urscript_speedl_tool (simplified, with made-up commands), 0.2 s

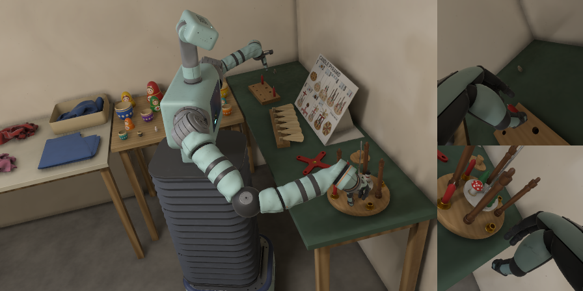R 312 954 953, 0 100 0, 82 0 57, 35, tips 12 15 104, 18 63 106, 4 63 105. L 125 946 2068, 25 97 3, -4 4 -100, 18, tips 13 -18 104, 13 -60 106, 5 -36 62. Base. Camera 1897, -9 57 82, 99 16 0

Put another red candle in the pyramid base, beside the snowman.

right: speedl(in_tool([0.001, 0.001, 0.000, 0.00, 0.00, 0.00]), a=5)
right: rq_move(144)
right: set_thumb([0.000, 0.000, 0.000])
right: set_index([0.000, 0.000, 0.000])
right: set_middle([0.000, 0.000, 0.000])
left: speedl(in_tool([-0.112, -0.164, 0.073, 0.06, 0.01, -0.21]), a=5)
left: rq_move(199)
left: set_thumb([0.000, 0.000, 0.000])
left: set_index([0.000, 0.000, 0.000])
left: set_middle([0.000, 0.000, 0.000])
set_base([0.000, 0.000, 0.00])
